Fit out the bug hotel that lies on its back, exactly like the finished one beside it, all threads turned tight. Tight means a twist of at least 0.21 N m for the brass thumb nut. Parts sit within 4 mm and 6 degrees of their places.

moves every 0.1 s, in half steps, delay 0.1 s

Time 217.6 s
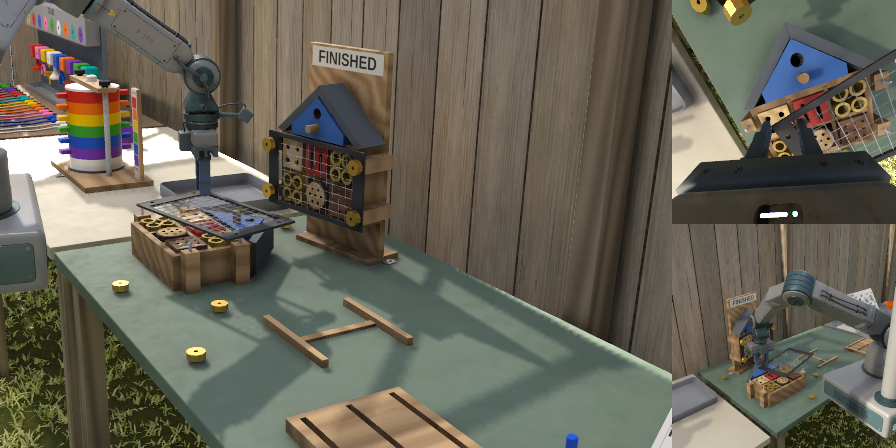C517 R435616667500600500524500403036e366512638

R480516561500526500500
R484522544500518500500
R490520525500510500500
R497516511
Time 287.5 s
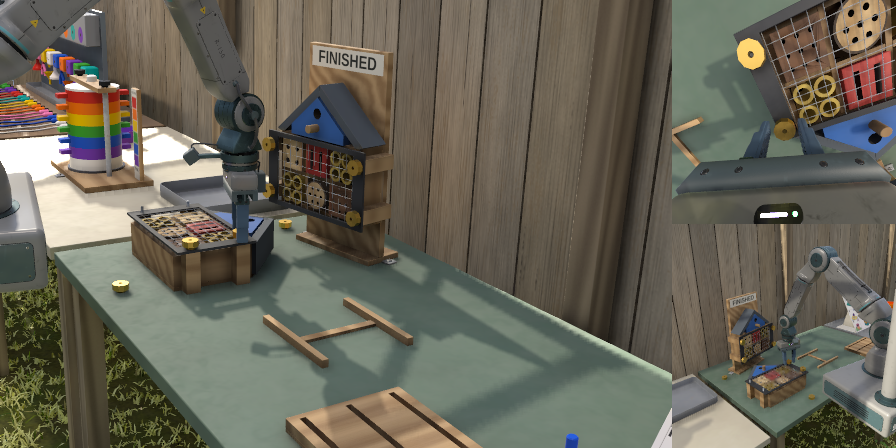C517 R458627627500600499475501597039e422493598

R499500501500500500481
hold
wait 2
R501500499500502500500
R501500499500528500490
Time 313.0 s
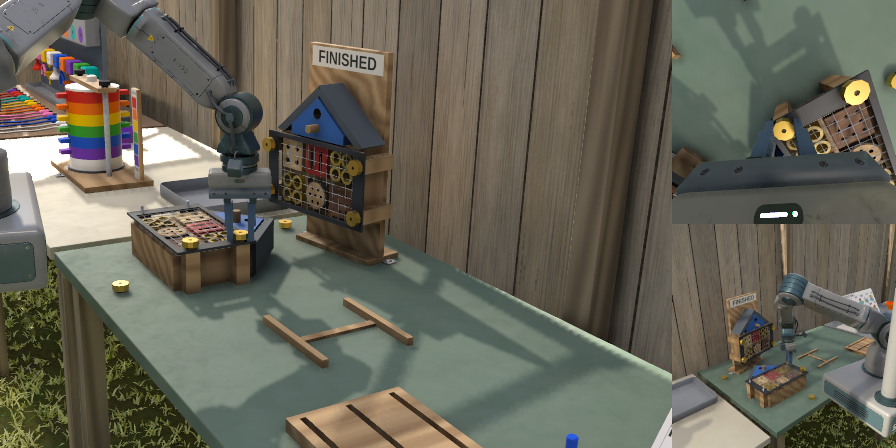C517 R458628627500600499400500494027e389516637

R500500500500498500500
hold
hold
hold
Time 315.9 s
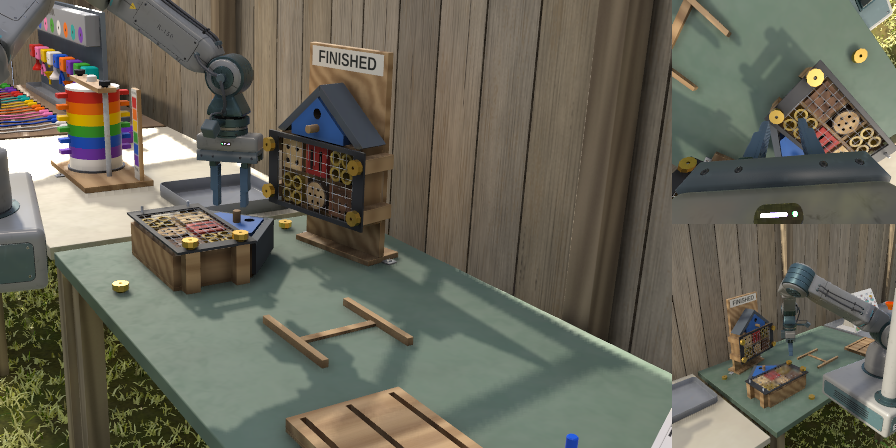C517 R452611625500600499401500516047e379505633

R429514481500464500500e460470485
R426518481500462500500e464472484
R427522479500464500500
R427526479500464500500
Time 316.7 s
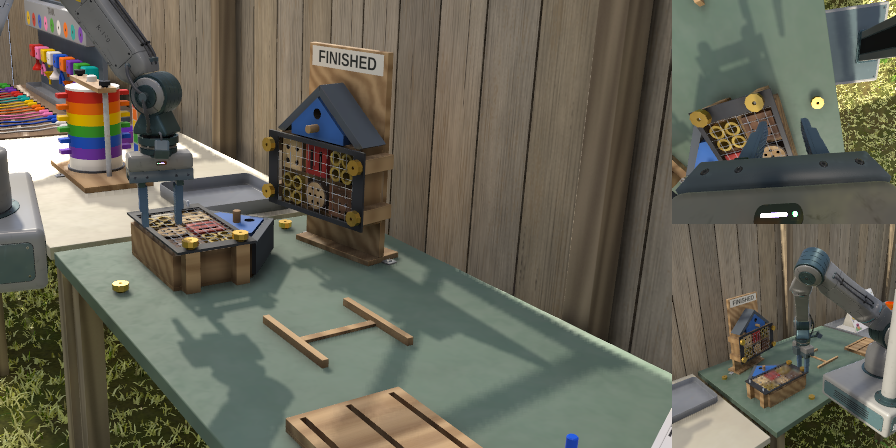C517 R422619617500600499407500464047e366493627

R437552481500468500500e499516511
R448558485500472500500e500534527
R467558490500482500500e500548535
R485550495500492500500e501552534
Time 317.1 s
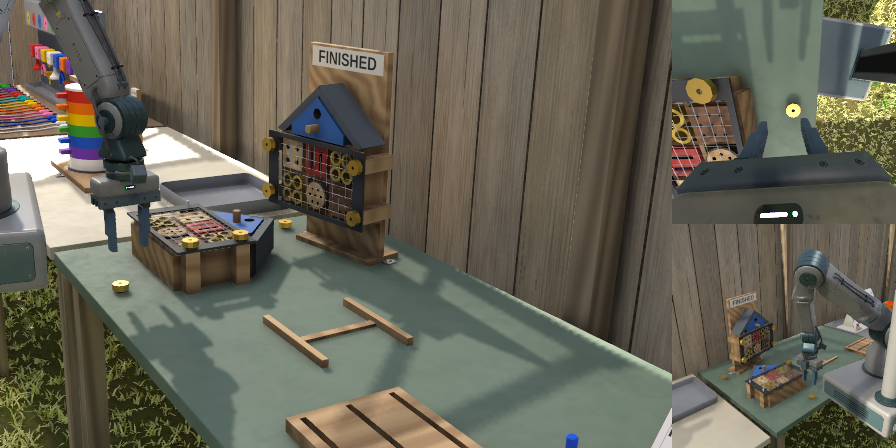C517 R408630613500600500418500442047e365497629

R494536497
R497522500
R499510501
hold
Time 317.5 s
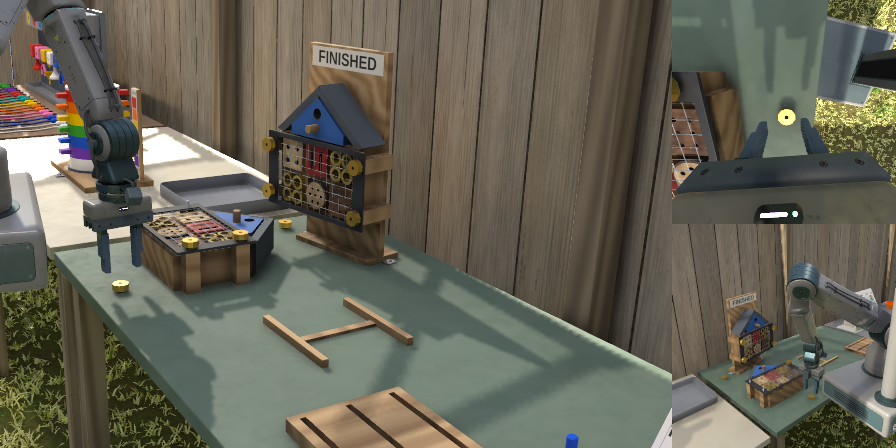C517 R406638612501600500420500440047e365505635

hold
hold
hold
R499508496500504500500
R498518491500508503500
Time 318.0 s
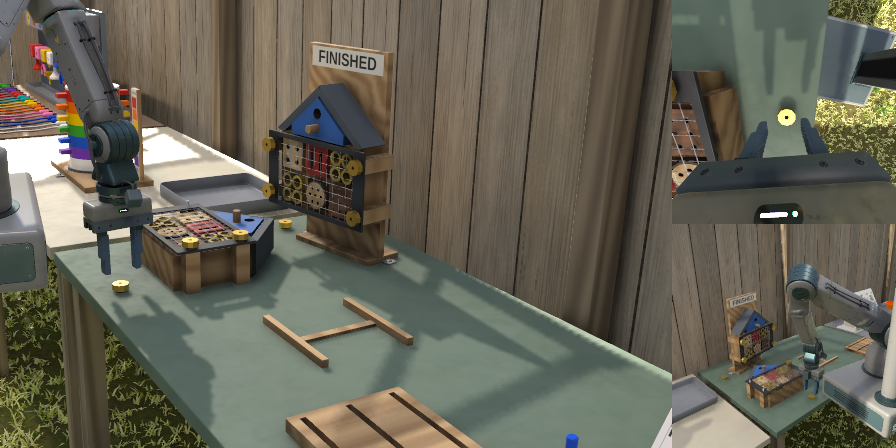C517 R406639613501600500420500440047e365506635

R497530494500508503500
R500538497500506500500
R499532499
R499520499
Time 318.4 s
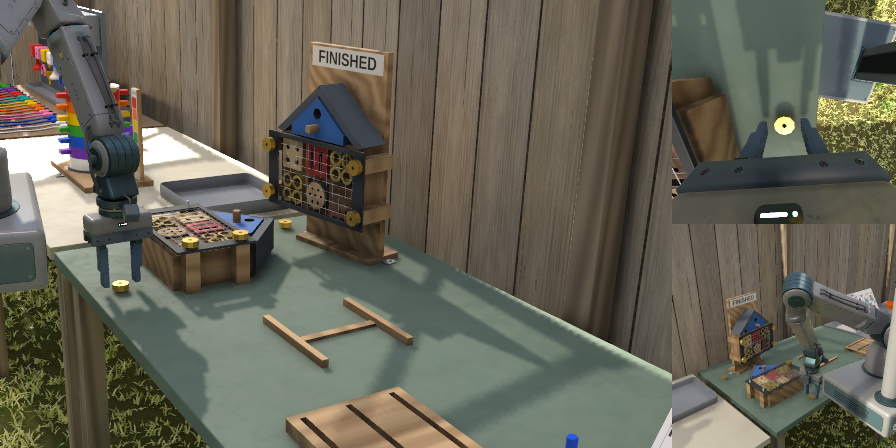C517 R405646611500600500417500444047e367512639

hold
R500504500
hold
R500500500500500500472
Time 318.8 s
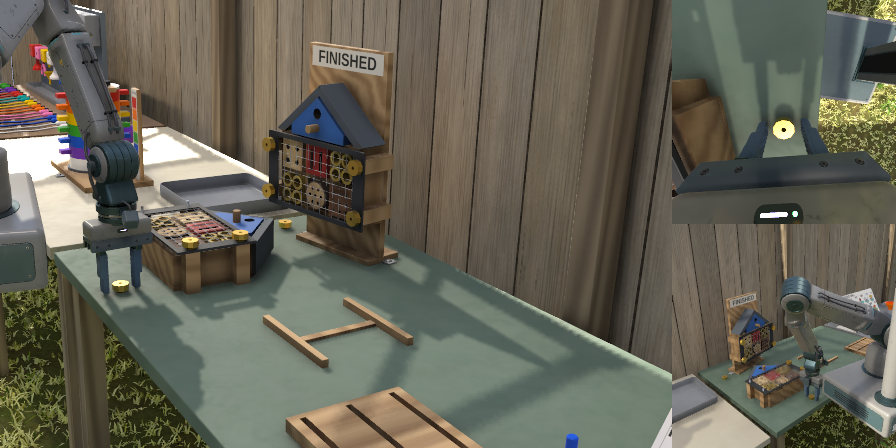C517 R405648611500600500417500444047e366515640

hold
hold
hold
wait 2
R500490500
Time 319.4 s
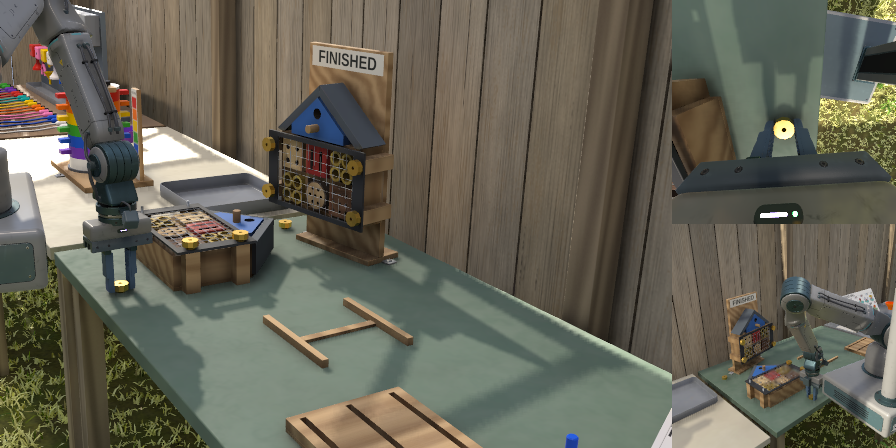C517 R405648611500600500417500444027e367515640

R500476500
R501452501
R503430503500498500500e495420456
R506412516500494500500e490402439
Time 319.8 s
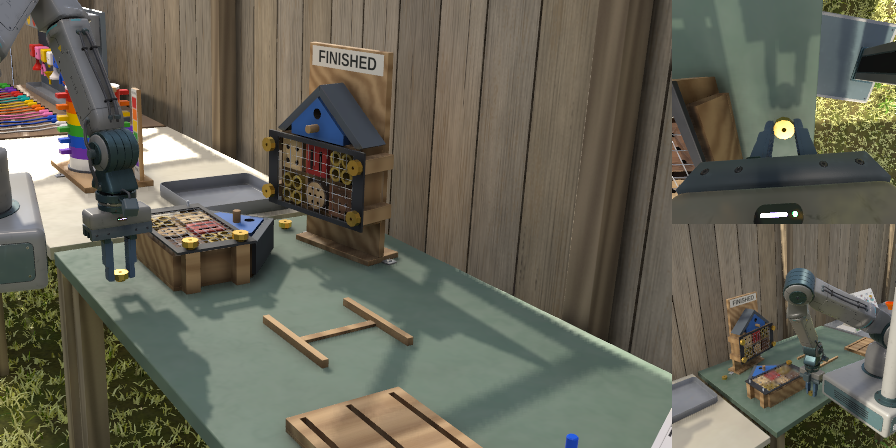C517 R406640612500600500417500444027e367509637

R508406533500488500500e479402430
R514412555500480500500e466426439
R519426572500472500500e458460462
R524442586499468501500
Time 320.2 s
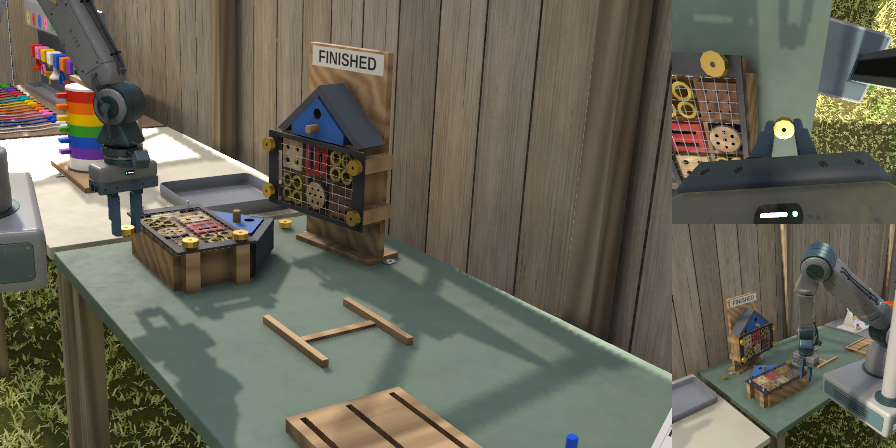C517 R408621620500600500424500435027e362490624

R528456593497464500500
R528466596499464499500
R528472599501464499500
R527478602501462501500e505528523
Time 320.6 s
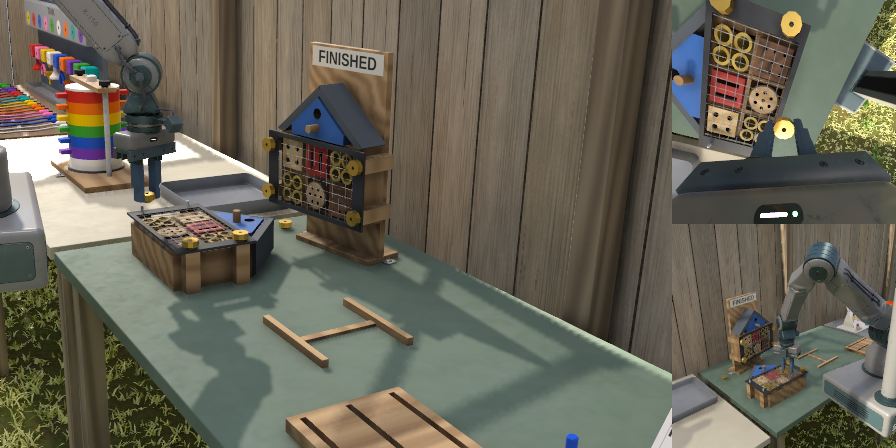C517 R414612641500600499443499418027e356489623

R530482602500462500500
R530488602500462500500
R529492601500464500500
R528498591503466500500
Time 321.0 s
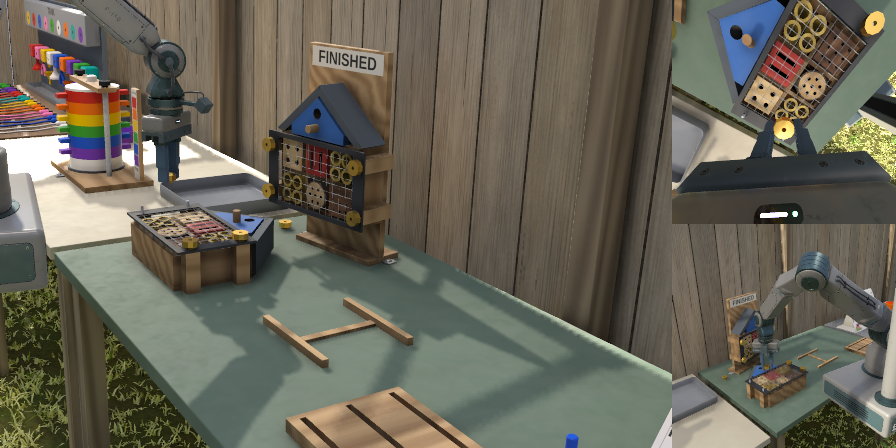C517 R420609663500600499469499405027e358496629

R524504581503468500500
R519514563500474500500
R515524546500482500500e517542525
R509526527
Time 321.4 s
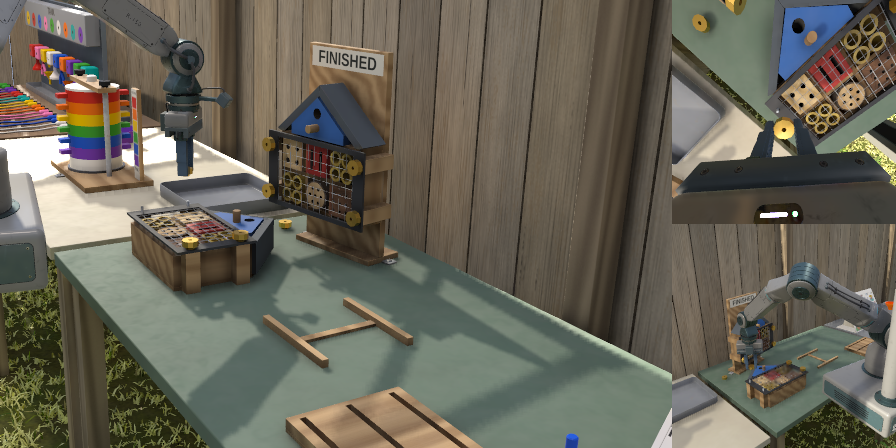C517 R425611678500600499489499401027e365505634

R504518510
R501508501501498499500
hold
R499500499500500500500
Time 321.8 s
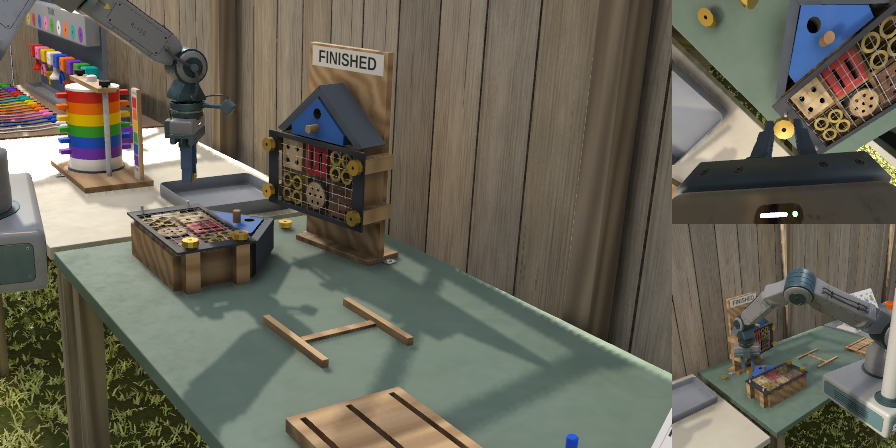C517 R426614681500600500492500400027e366509637

R499500499
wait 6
R499502499
R499506499
R499508499
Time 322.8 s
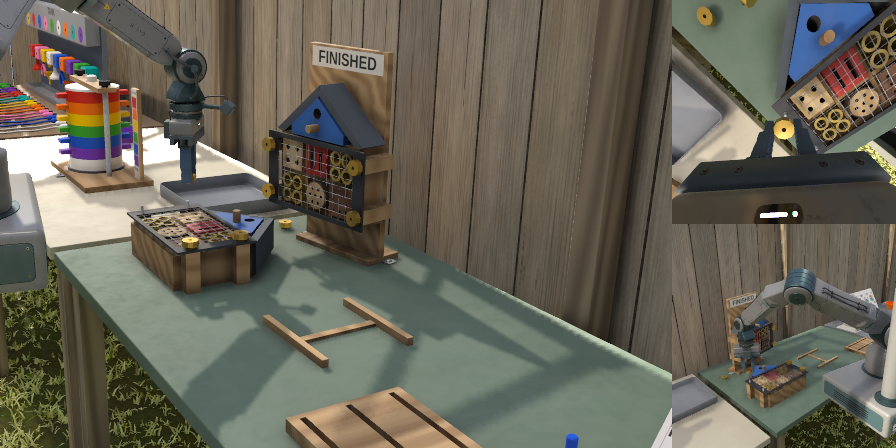C517 R426615681500600500492500400027e366509637

R499508499
R499510499
R499510499
R499510499
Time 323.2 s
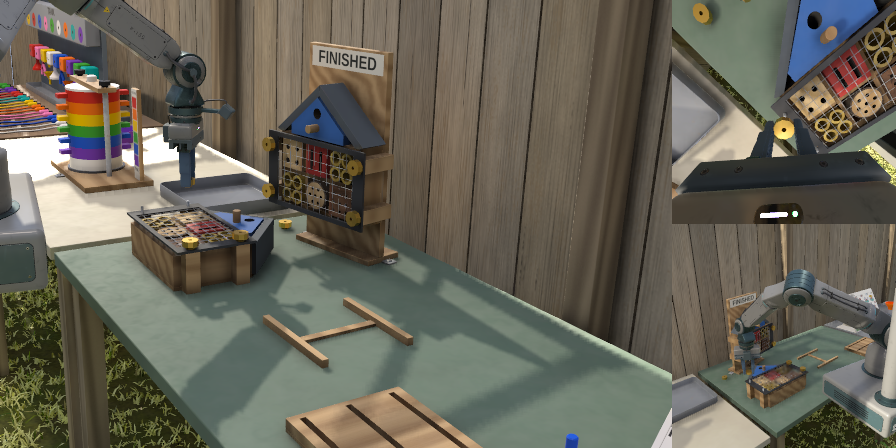C517 R425617681500600499492499400027e366510637

R499510499
R499510499
R499510499
R499510499
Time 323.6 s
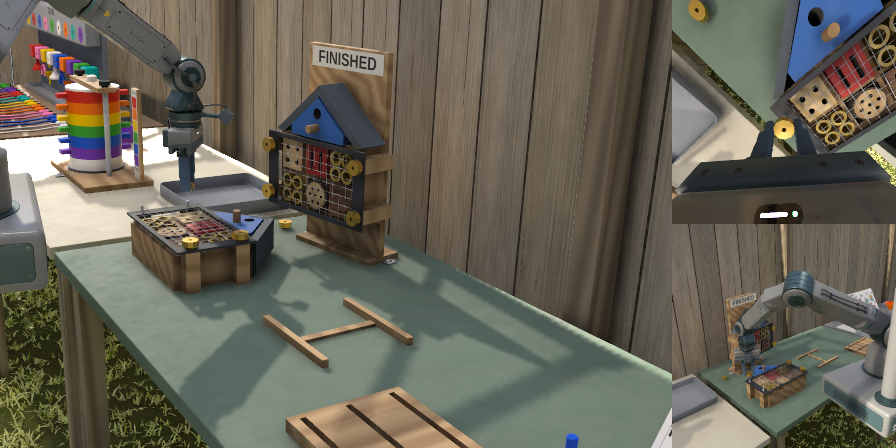C517 R425619680500600500492500400027e366511638

R500508500
R500508500
R501510499
R501510499
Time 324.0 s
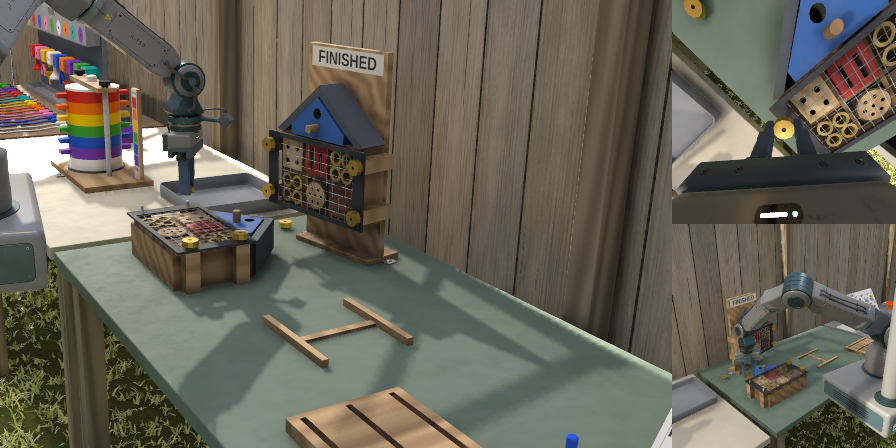C517 R425621680500600500492500400027e367512638

R501508499
R500506500
R499506499
R499508499
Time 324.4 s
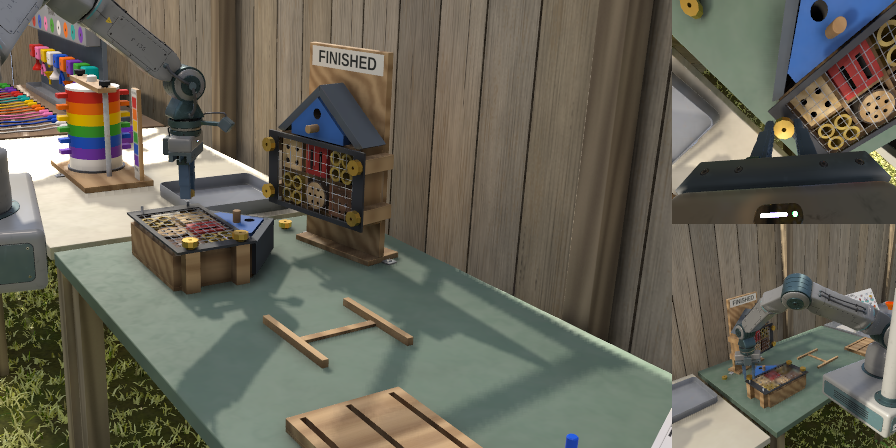C517 R425623680500600500492500400027e367513639

R500510500
R500510500
R500510500500500503500
R500508500
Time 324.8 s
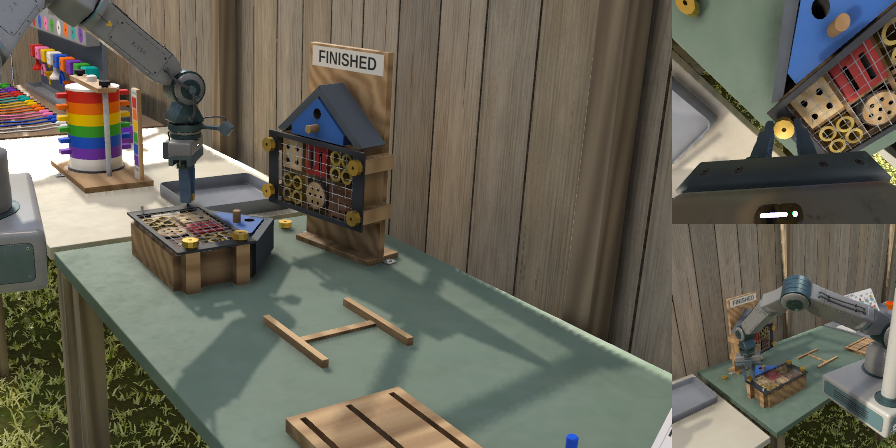C517 R425625680500600499492499400027e367514639

R500506500
hold
hold
R497502500500532500500
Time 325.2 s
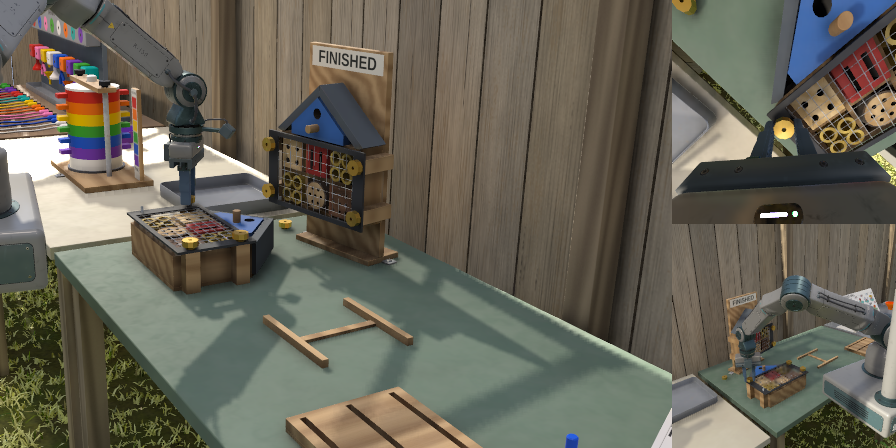C517 R425626680499600499492499400027e368515640

R497502500500566500500e478518509
R497504500500588500500
R499504501501598499500
R499504501501604499500e474524510
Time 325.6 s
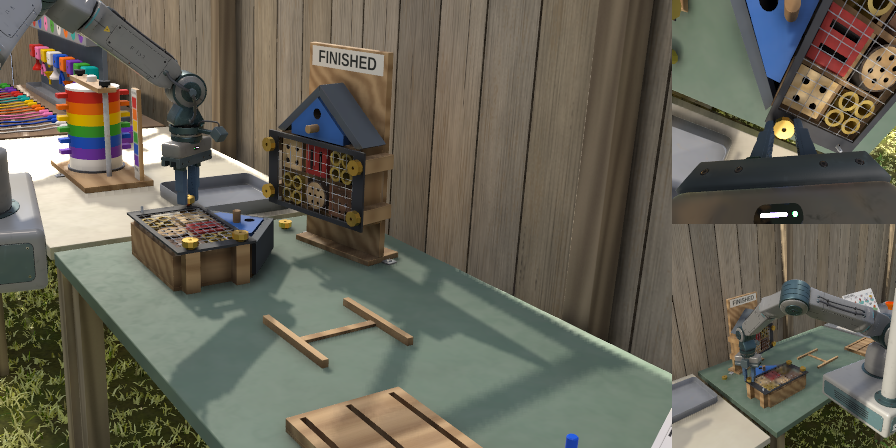C517 R425626680499600500446499416027e365517641

R499502501501606499500
R499502501501606499500
R499502501503606500500e475528509
R499502501503606500500
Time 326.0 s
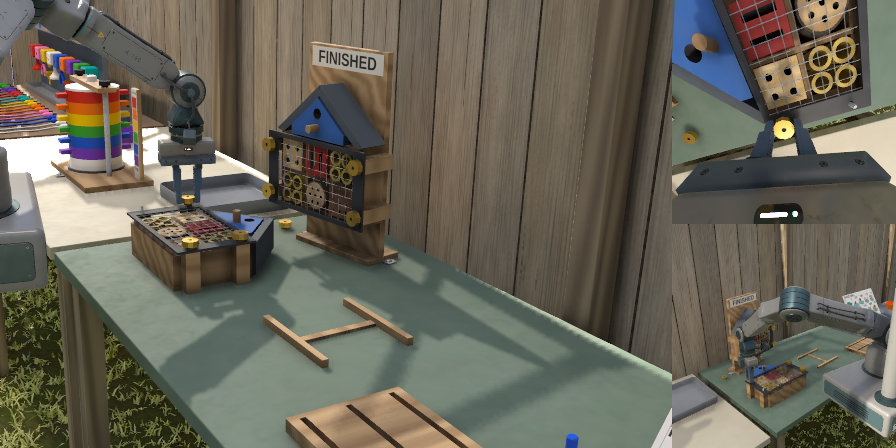C517 R425626680499600500402499478027e361522643

R499502501501606499500
R499502501501606499500
R499502501501604499500e480522505
R497502500501594499500
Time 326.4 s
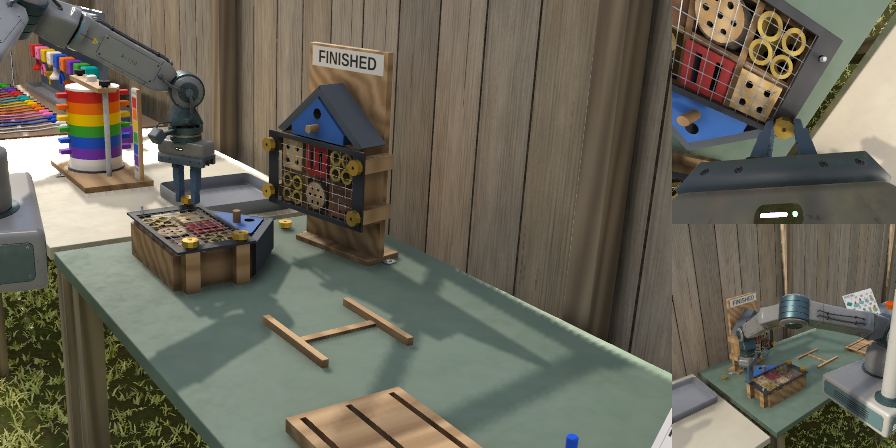C517 R425626680500600501415499553027e357526644

R497502500501580499500
R497502500500548500500e490516504
R497502500500518500500
hold
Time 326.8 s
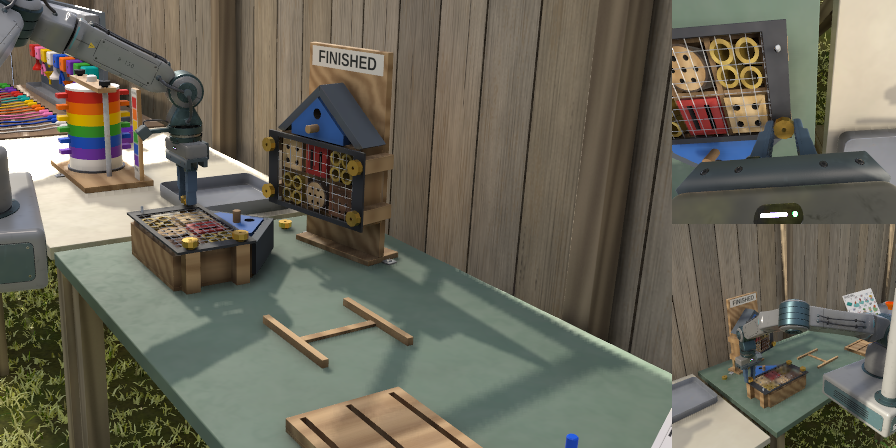C517 R425626680500600501448500585027e354530645

hold
R500500500
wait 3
R500500500500500500512
hold
hold
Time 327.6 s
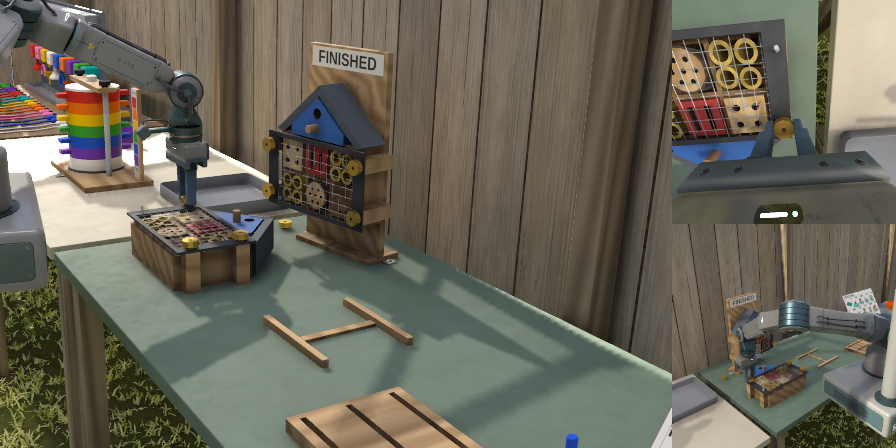C517 R425626680500600501448500586027e354530645

hold
R500500500500486500500
R499502499500454500500
R499502499500422500500
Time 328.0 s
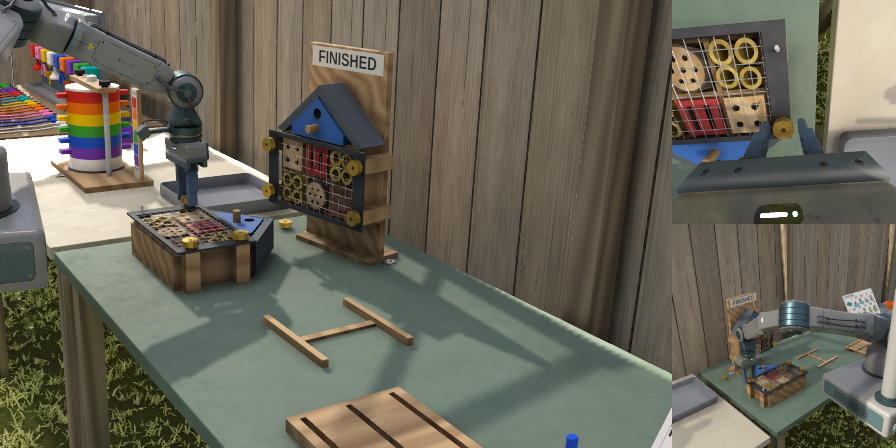C517 R425626680500600501445500583039e354530645

R500500500500398500500e513482496
R501498501500386500500
R500500500497384500500
R500500500499384499500e519478494
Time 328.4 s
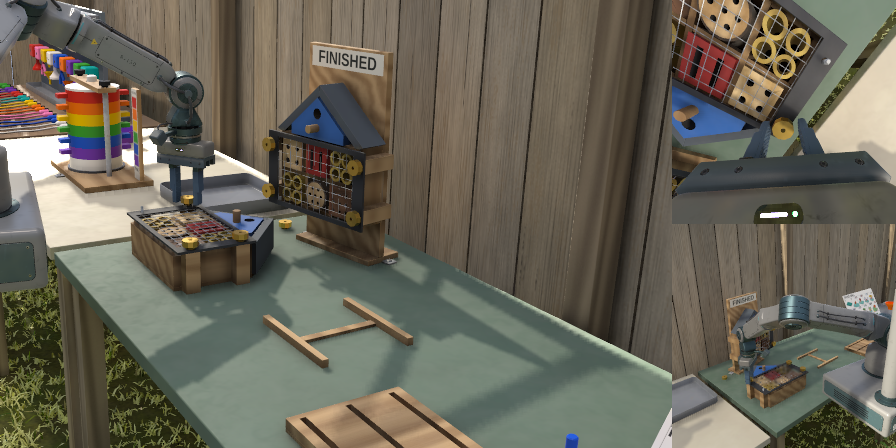C517 R425627680500600501404499529039e357526644

R500500500500384500500
R499500499499382501500e523478493
R501498499499382501500
R500500500500384500500
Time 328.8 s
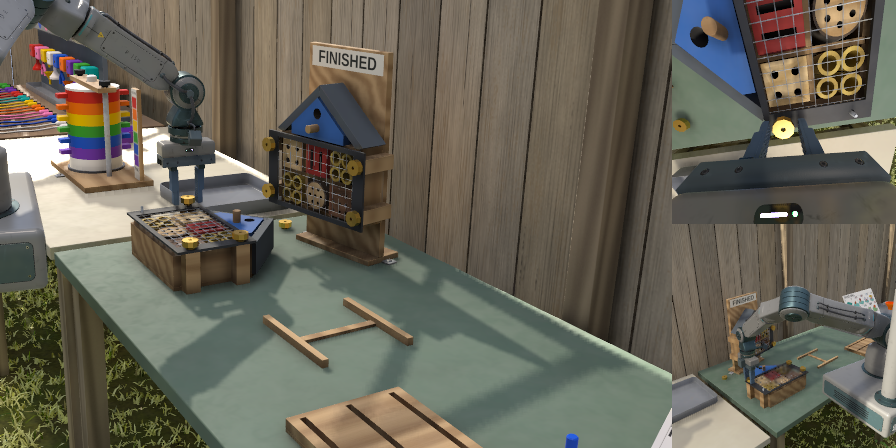C517 R425627680499600500416499446039e362521642

R500500500500384500500e525478491
R501500499499384499500
R501500499499382499500
R501498499499382501500e530478489
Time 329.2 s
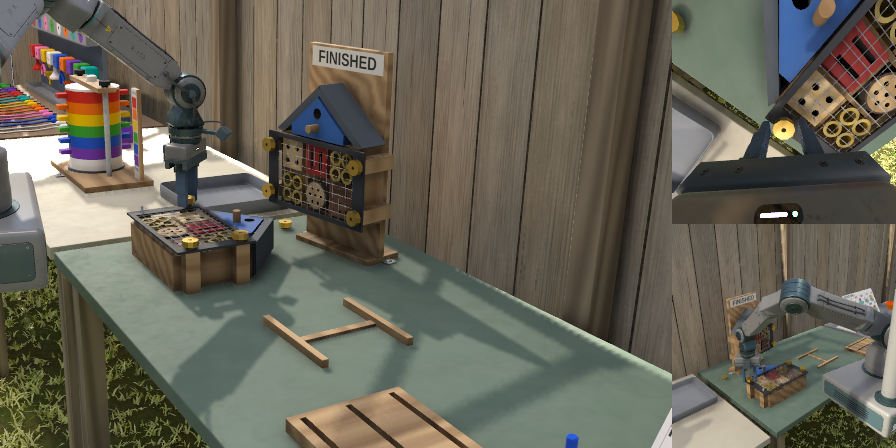C517 R425627680500600500487500401039e367516640

R501498499499384501500
R500500500500384500500
R499500499500384500500
R500500500499384499500e530482486
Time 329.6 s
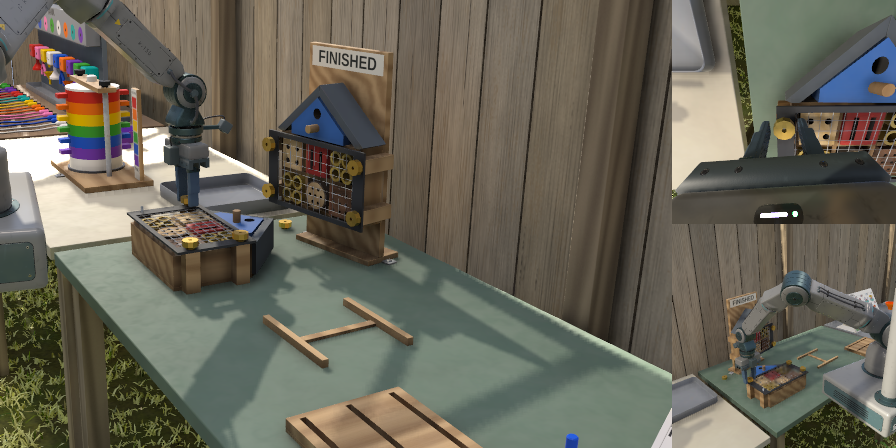C517 R425627680500600499567500426039e374511637

R500500500499384499500
R500500500499384501500
R501500499499384501500e536486483
R501500499500384500500
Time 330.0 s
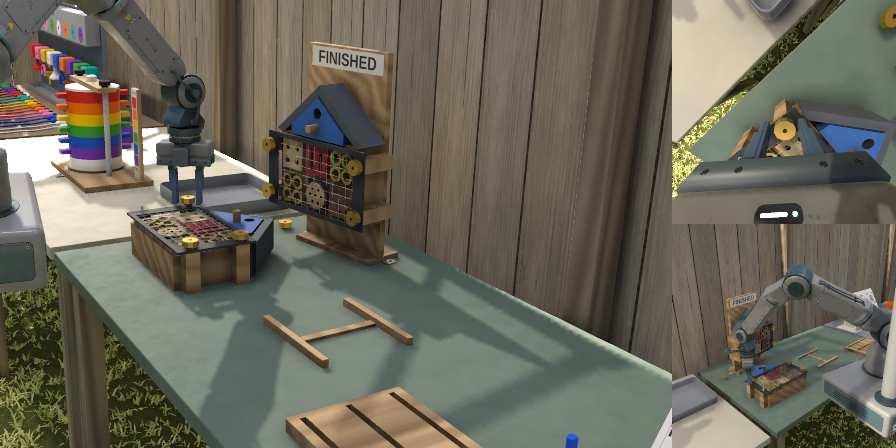C517 R425627680500600499600500503039e382507634

R499500499500382500500
R500500500500384500500
R500500500499384499500e535492485
R499500499499384499500
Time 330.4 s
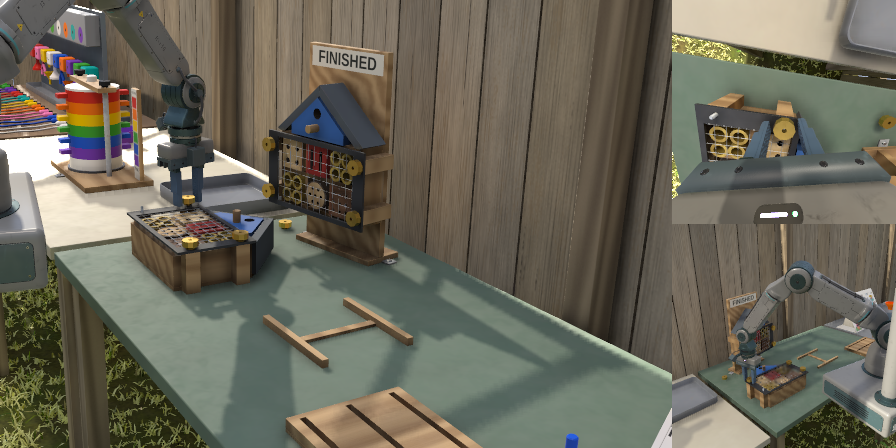C517 R425627680501600500562499578039e391504630

R500500500500384500500
R501500499499388501500e538500482
R501500499499400501500
R497500500500422500500
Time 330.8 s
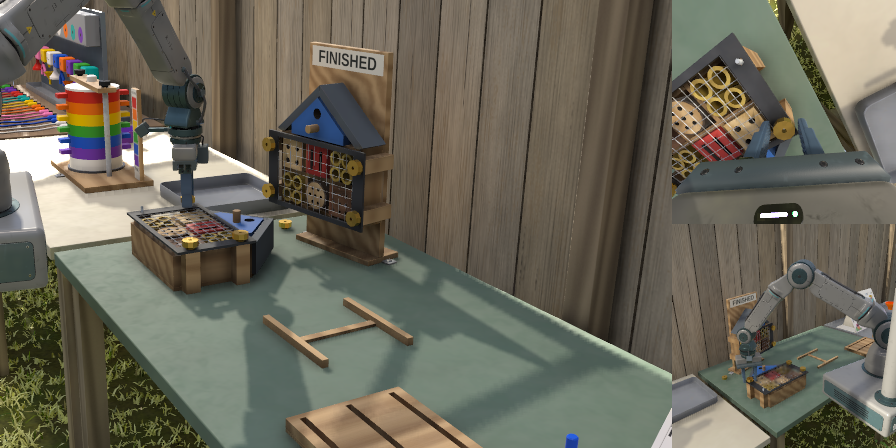C517 R425627680501600500482500598039e399504626

R500500500500460500500
R500500500500488500500
hold
hold
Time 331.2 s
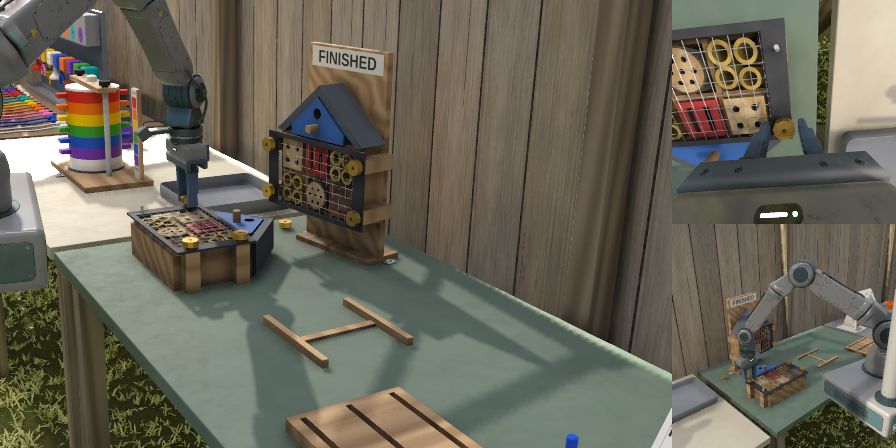C517 R425627680500600500448500585039e402504624

R501500499500502500480
hold
hold
hold
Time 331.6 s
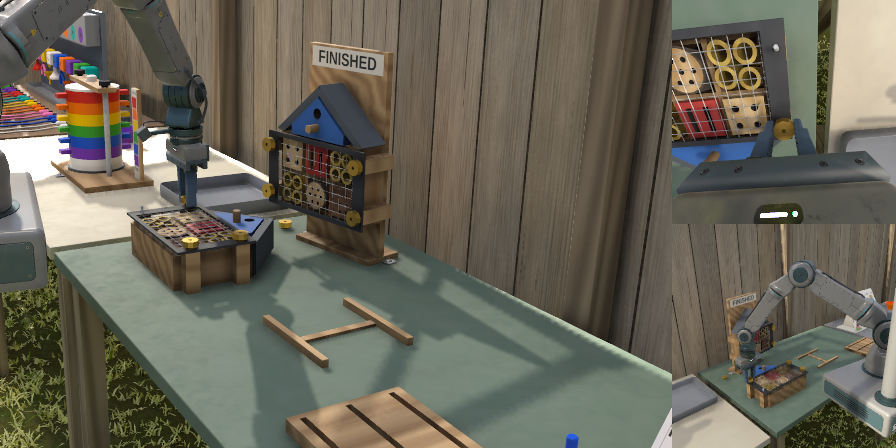C517 R425627680500600500448500586027e402504624

R500500500500512500500
R500500500500546500500
R500500500500578500490
R500500500501600499500e459500518
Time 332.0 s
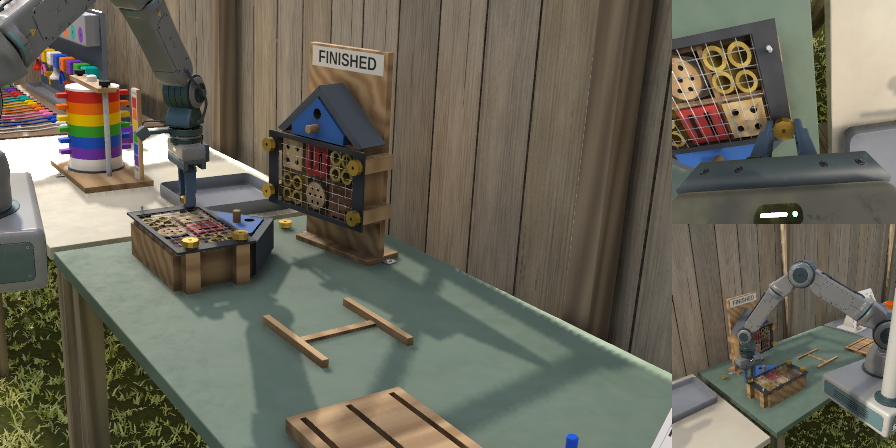C517 R425627680500600500461500592027e401504625

R500500500503610500500
R500500500503614500500
R500500500501616499500e456504520
R500500500501616499500
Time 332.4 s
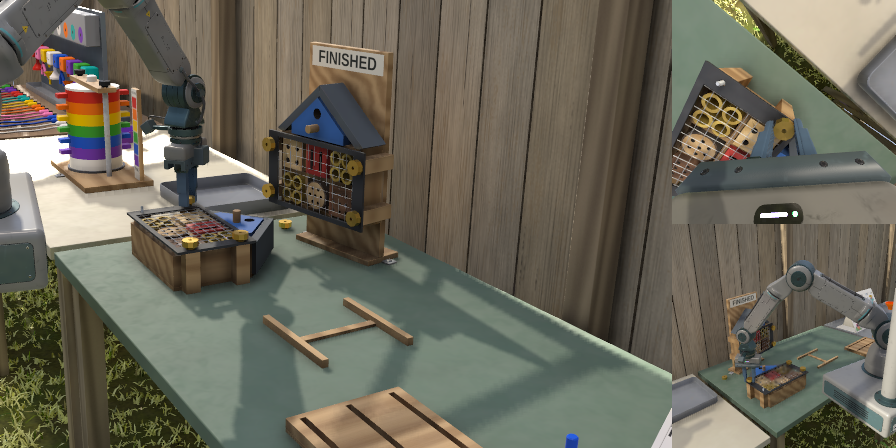C517 R425627680501600500538500593027e393504629

R500500500501614499500e455508519
R500498500501614499500
R500498500501614499500
R500498500501614499500e458514516
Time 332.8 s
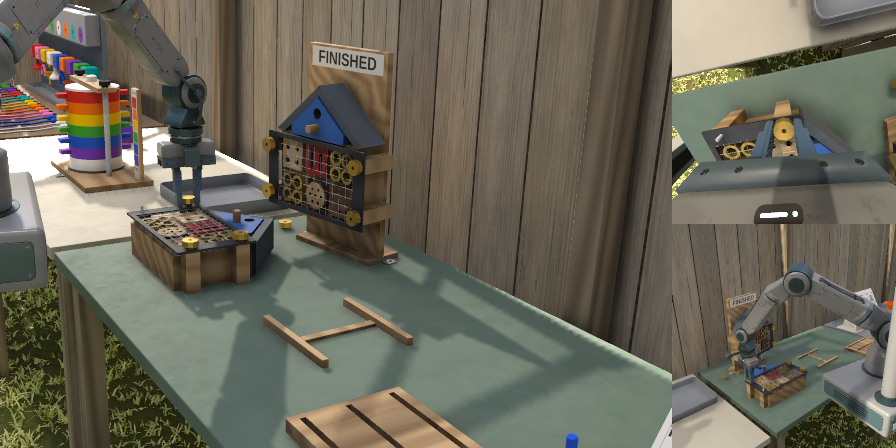C517 R425627680500600499595500532027e384506633

R500498500501616499500
R500498500501616499500
R499498499501614499500
R499498499500614497500e460520515
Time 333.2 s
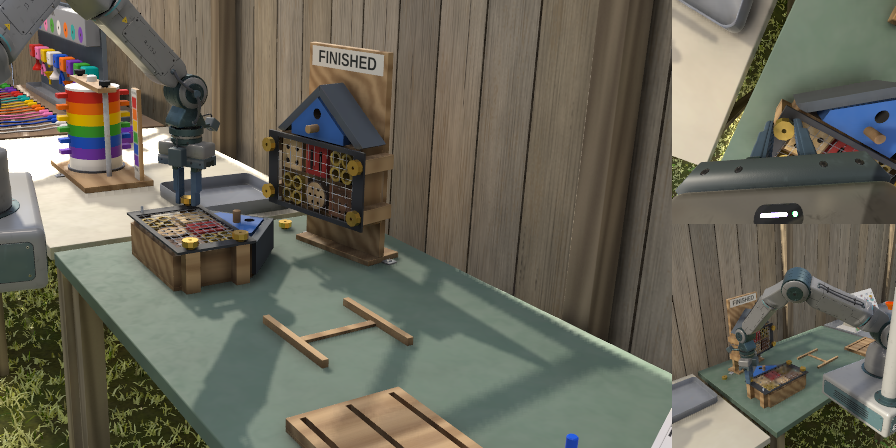C517 R425627680499600499586500449027e377510637

R499498499500616497500
R499498499501616499500
R500498500501614499500e464524514
R500498500501614499500
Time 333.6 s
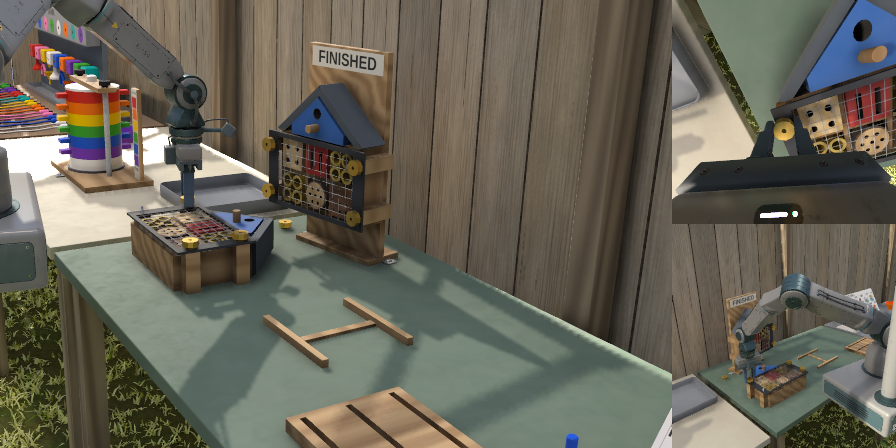C517 R425627680499600499518500402027e370514639

R499498501501614499500
R499498501501616499500
R499498501501616499500e470526508
R499498501501614499500
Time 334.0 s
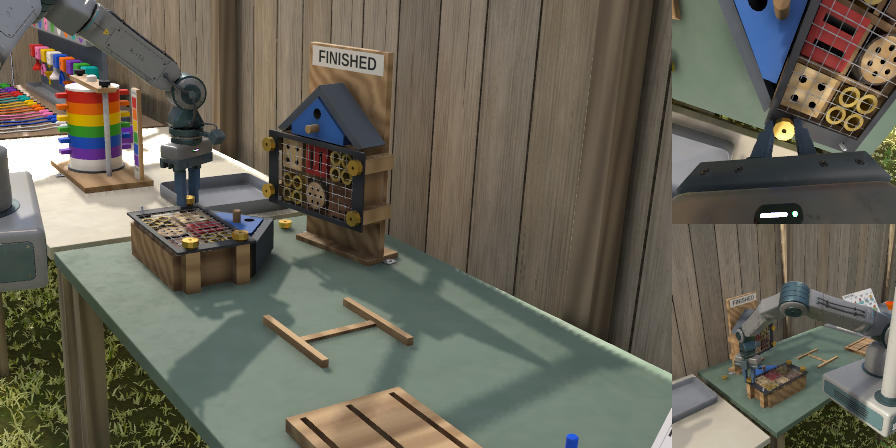C517 R425627680499600500438499422027e364519642

R499498501501614499500
R499498501501616499500e474524507
R499498501501616499500
R499498501501614499500e476524506
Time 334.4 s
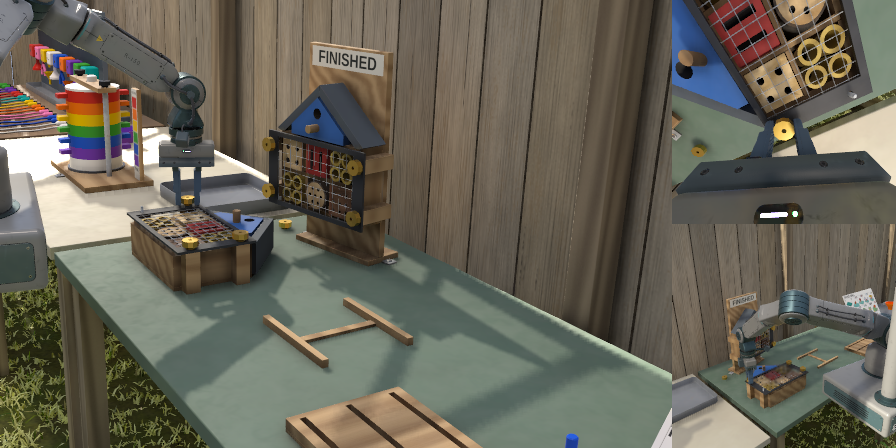C517 R425627680499600500400499495027e359525644

R499498501501610499500
R499498501501600499500
R499498501501578499500e486514502
R499498501501542499500
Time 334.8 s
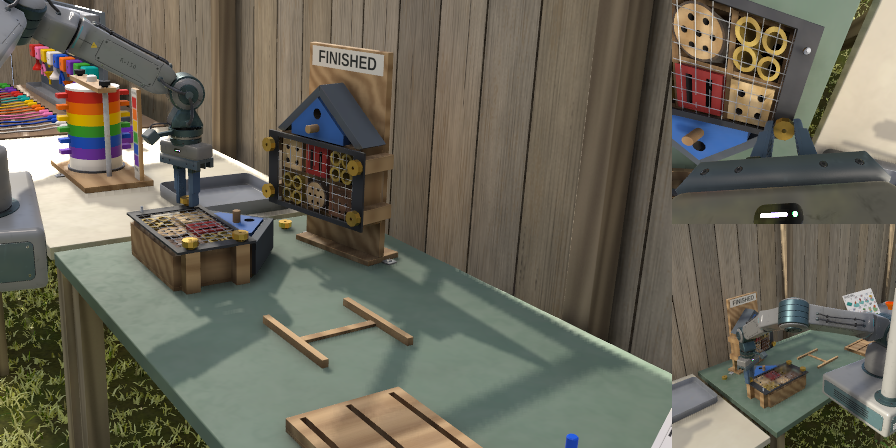C517 R425627680499600500427499569027e355529645

hold
hold
R500500500500500500500
hold
hold
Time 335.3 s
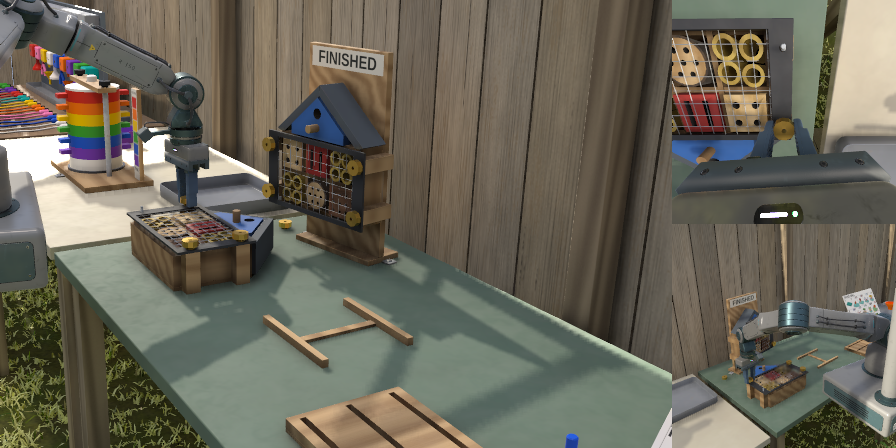C517 R425627680500600500442500581027e354531645

hold
R500500500500498500512
hold
hold
R500500497
